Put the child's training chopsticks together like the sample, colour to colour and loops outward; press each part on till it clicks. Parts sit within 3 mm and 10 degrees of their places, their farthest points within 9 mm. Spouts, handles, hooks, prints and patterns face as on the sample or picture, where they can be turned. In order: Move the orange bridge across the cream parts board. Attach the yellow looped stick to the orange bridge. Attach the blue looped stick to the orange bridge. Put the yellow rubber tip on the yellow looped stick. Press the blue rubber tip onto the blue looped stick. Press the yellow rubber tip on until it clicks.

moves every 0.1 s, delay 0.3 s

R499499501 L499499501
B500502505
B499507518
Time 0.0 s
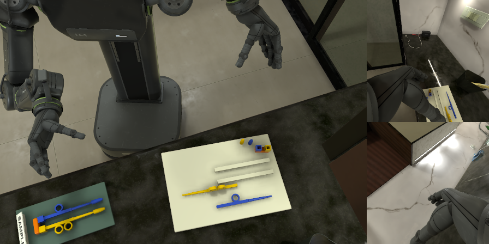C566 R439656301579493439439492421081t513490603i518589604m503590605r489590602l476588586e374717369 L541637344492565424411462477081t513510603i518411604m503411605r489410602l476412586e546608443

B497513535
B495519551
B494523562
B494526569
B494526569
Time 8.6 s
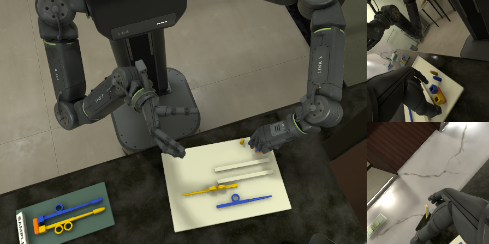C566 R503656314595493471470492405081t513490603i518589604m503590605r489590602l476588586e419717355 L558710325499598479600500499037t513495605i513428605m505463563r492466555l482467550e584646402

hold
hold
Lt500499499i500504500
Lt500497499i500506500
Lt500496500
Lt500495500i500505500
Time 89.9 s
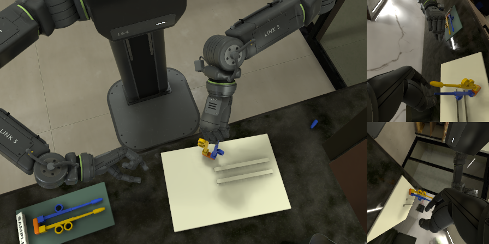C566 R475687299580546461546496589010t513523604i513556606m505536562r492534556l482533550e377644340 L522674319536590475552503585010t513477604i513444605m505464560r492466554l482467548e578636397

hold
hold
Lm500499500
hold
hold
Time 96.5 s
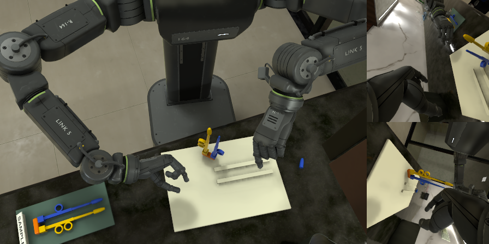C566 R500687293571546446562496578010t513523604i513556606m505536562r492534556l482533550e411644352 L549662305530590469567503574048t512501605i512417606m505463562r492466556l482467549e617631371

hold
L507508503505506498500t500493501i500507501l501501501
L515517504510513496500t500490499i500512496
L526530506516522493500t500487494i500516489
L535540508521530491500t500487488i500513487
L543550510523537491500t500489488i500510491
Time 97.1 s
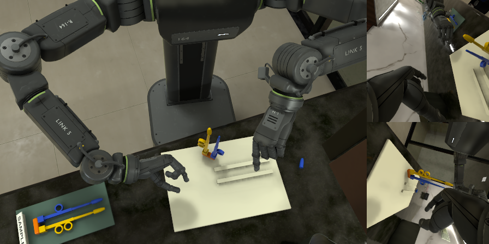C566 R500687293571546446562496578010t513523604i513556606m505536562r492534556l482533550e411644352 L549663305530590469568502573059t513509603i513413604m505463562r492466556l482467550e618631371

L548556512523542493500t501489492i501510497
L552561514520545498500t501489496i501510499
L555564515515546504500t501490499i501505500
L556564515508544512500t500496500i501505500e523545523
L554563514502540519500e521543525
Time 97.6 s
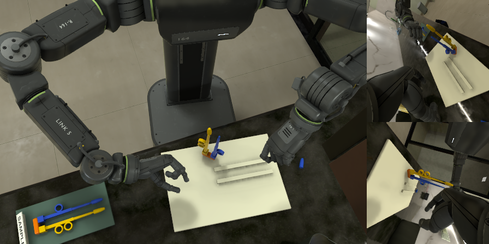C566 R500687293571546446562496578010t513523604i513556606m505536562r492534556l482533550e411644352 L562678308531593482589478540028t513490592i513434592m505463562r492466556l482467550e624641373

L546559512499532520500t500501500i500503500
L535554509498524518500t500499500
L521545505498515511500t500497500
L510536502t500499499i500501499
L503523501t500497499i501504499m500500499r500500499l500500499
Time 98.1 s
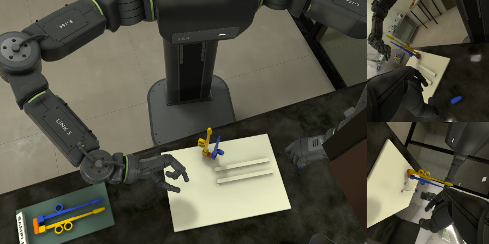C566 R500687293571546446562496578010t513523604i513556606m505536562r492534556l482533550e411644352 L582703313506598482598491483017t514482591i514442592m505463562r492466556l482467550e633658381

L500512501t500498500i500501500m500500501r500500499
Lt500498500i500502500m500501500
L500501501i499498500m500500501r500500501
Lr500500501l500500501
Li500498500
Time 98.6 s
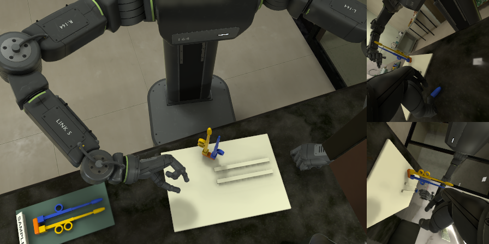C566 R500687293571546446562496578010t513523604i513556606m505536562r492534556l482533550e411644352 L586716314494598480596500470012t514479590i515445591m505463562r492466555l482467550e633665383

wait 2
L499501501
L499503501
L499505501
L500506501
L500507500
L500507500
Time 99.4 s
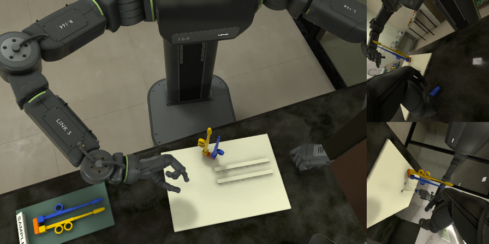C566 R500687293571546446562496578010t513523604i513556606m505536562r492534556l482533550e411644352 L586717314494598480596500471012t514478590i514443591m505463563r492466556l482467550e633665383

L500507501
L499507501
L499506501
L499506501
L500505501
